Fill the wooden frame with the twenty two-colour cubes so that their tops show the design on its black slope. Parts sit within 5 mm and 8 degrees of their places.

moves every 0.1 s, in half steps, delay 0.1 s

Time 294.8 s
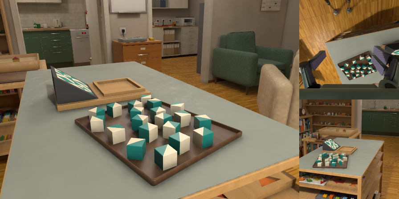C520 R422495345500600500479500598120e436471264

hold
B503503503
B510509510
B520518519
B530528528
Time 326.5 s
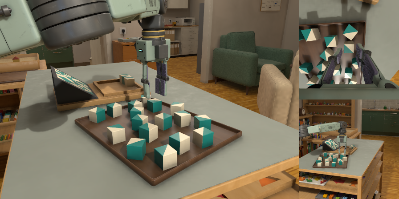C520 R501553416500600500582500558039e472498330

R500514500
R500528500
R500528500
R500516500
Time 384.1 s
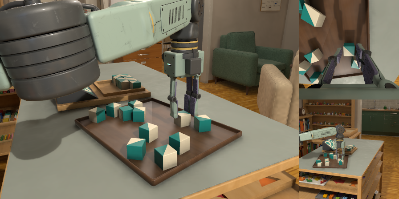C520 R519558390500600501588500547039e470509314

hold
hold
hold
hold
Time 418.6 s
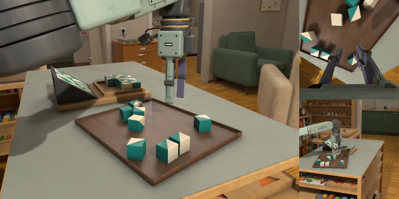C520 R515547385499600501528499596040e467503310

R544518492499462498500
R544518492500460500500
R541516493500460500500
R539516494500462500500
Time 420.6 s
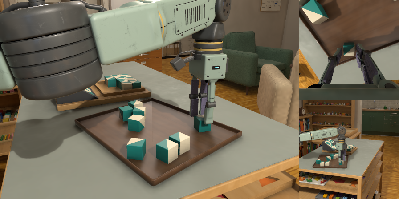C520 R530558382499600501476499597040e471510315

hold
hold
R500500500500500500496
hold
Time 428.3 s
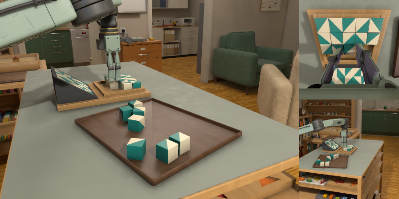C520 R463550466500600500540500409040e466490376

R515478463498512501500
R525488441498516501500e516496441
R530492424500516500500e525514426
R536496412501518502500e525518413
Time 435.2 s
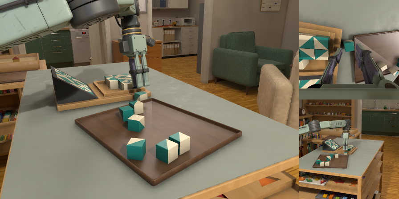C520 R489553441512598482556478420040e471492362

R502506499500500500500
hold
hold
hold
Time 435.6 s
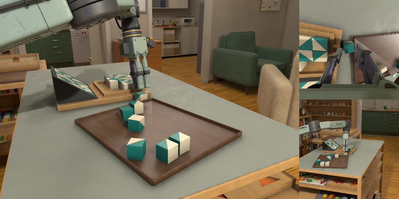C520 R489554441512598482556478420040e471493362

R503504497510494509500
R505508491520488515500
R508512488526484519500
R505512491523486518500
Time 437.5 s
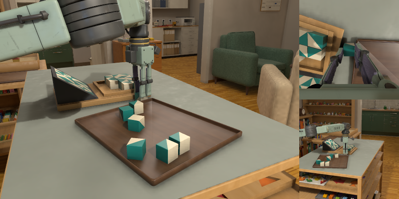C520 R490559439500600500566500425031e474500350

hold
R500500500500500500496
hold
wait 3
R500488500
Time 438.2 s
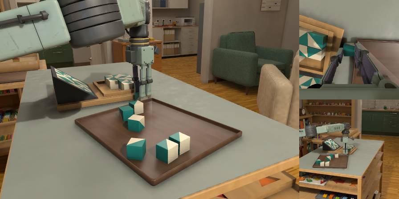C520 R490559439500600500566500425031e474500350

R500474500
R500460500
R500456500502500499500
R502450488508502492500
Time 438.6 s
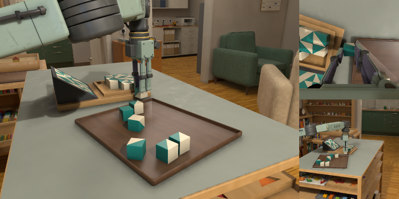C520 R490552439500600501566500425031e473497350

R508450473514502483500
R513464455520502476500
R517488444521504473500
R519502437523504473500
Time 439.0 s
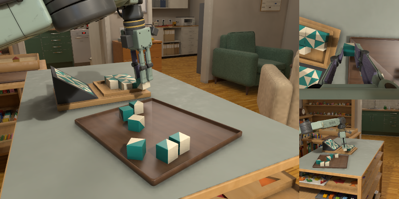C520 R493545431516598513565499424031e471492334

R520504435523504473500
R521504432522504471500e471518384
R521504432522504471500e465522389
R521504434523502473500e458528394
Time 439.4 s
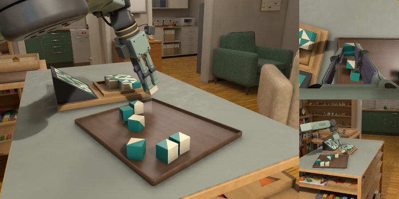C520 R497546418536589528562499422031e465495311

R523506433523502473500
R523508433522504471500
R522514436522504471500
R521524438522504471500
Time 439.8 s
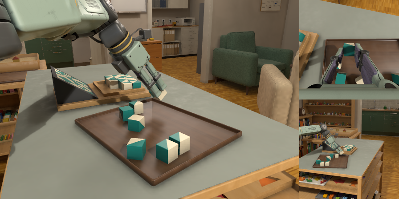C520 R502548402556572541560499420031e455503290

R520536441523504473500
R514536452521504473500
R512530462520502476500
R509520474514502483500
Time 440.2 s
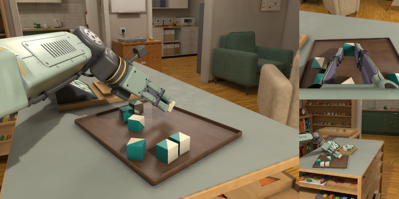C520 R505555393568554550558501419031e443521276

R506514484508502488500
R503514492
R499516498501500497500
R500516500
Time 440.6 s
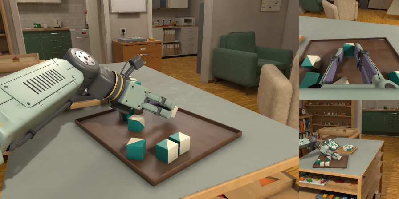C520 R505558391570550550558500419031e439529273

R500512500
R502508499
R500506500500500500513
R500502500
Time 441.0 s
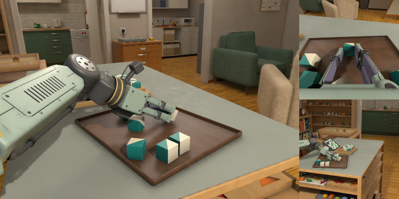C520 R505559391570550550558500419032e439531273

hold
hold
hold
hold
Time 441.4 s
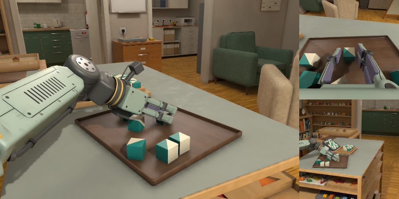C520 R505559391571550550558500419044e439531273

hold
R500496500493500509500
R502492499486500519500e528420514
R502486499481500528500
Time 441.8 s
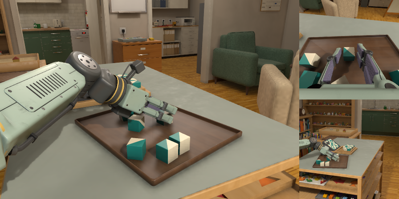C520 R506558391566559547558500419044e441524274

R500488500480500530500
R501486502478500529500
R503488501476500530500
R503488501479500531500
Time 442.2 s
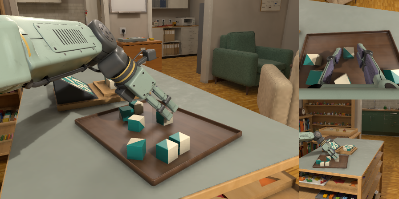C520 R506556391551578536558500418044e448505282

R503490501479500531500
R501490502479500531500
R501492502479500531500
R503494501479500531500
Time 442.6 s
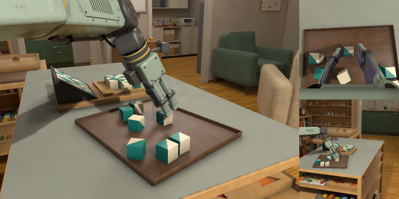C520 R506554392535590525558501418044e454497291

R503494503478500529500
R503496503478500529500
R503496501478500529495
R503498501480500528500
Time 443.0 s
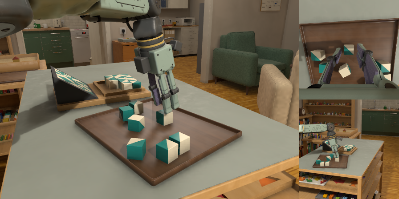C520 R507553392512599509558500419042e461493303

R503498501483500525500
R501500502486500519500
R501500502491500510500
R500500500495500504500
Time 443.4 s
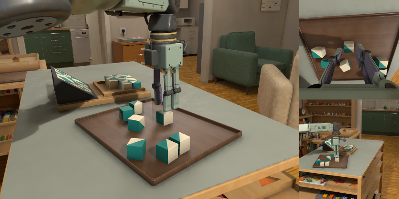C520 R507553393500600501558500419039e465493312

hold
hold
hold
R501514502500498500500
R502526504
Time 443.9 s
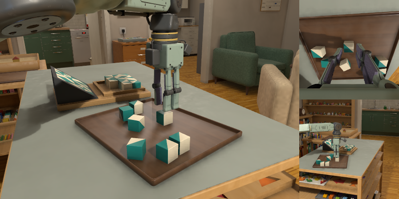C520 R507554393500600500559500419039e465493312

R502528504500498500500
R501516502
R500508500
hold
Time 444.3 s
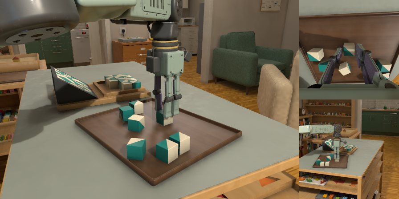C520 R507558393500600500559500419039e466495312

hold
R500498500500500500490
hold
hold
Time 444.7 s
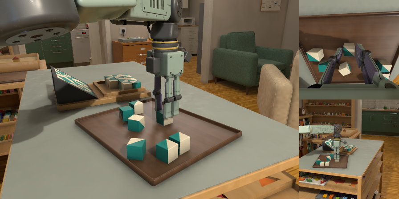C520 R507557393500600500559500419032e466495312

hold
R500500500500500500496
hold
hold
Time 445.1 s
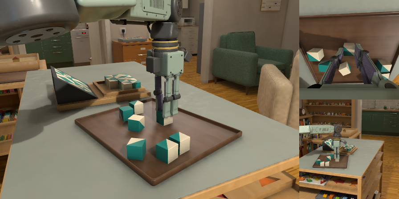C520 R507557393500600500559500419031e466495312

R500484500
R500466500
R500450500
R499446503500498500500
R492448512500488500500
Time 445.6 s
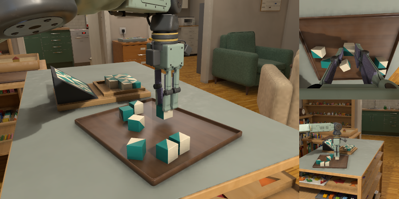C520 R507549393500600500559500420031e465491313

R483456527500476500500
R471466543500468500500
R465478555500464500500
R458488564500462500500
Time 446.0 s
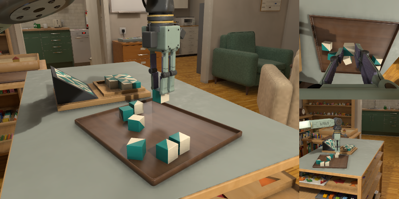C520 R502541401500600500575500433031e466488318

R456496569500462500500
R454500570500462500500
R454500570501462502500
R454500570501462502500
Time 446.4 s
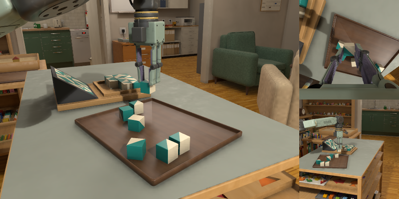C520 R493541415500600500590500456031e469488329

R456500569500462500500
R454500570502462499500
R454500570502462499500
R456500569502462499500
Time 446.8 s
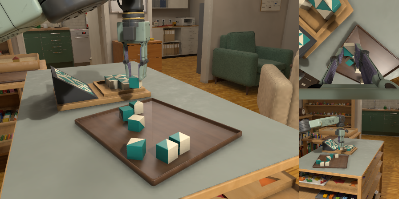C520 R484541428500600500598500479031e471489340

R456500569500462500500
R454500570500462500500
R454500570500462500500
R457500567502462499500
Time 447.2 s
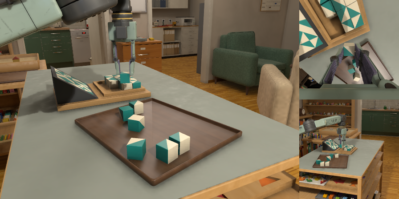C520 R474541444500600500600500510031e471490355

R460502559503462501500
R467506549501466502500
R476508539500470500500
R484508529502478499500
